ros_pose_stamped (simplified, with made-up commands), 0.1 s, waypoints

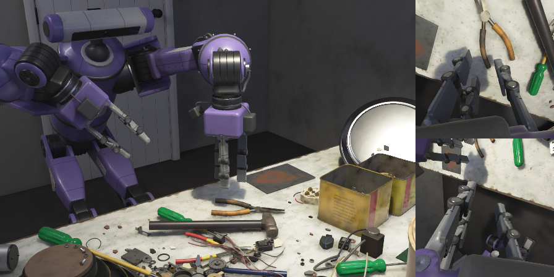R 706 -124 163, 12 66 -74, -9 -74 -67, 40. L 816 61 72, 0 0 -100, 64 -77 0, 34. Camera 1598 -475 505, -80 50 -34, 53 85 -2
right_pose: {position: {x: 0.7064, y: -0.1236, z: 0.1626}, orientation: {x: -0.931, y: 0.065, z: -0.039, w: 0.357}}
right_gripper: {position: 0.0404}
left_pose: {position: {x: 0.8164, y: 0.0612, z: 0.0720}, orientation: {x: -0.941, y: -0.339, z: -0.001, w: 0.000}}
left_gripper: {position: 0.0343}

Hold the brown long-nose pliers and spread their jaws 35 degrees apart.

right_pose: {position: {x: 0.7065, y: -0.1233, z: 0.1626}, orientation: {x: -0.931, y: 0.065, z: -0.039, w: 0.357}}
left_pose: {position: {x: 0.8168, y: 0.0619, z: 0.0709}, orientation: {x: -0.941, y: -0.339, z: -0.001, w: 0.000}}
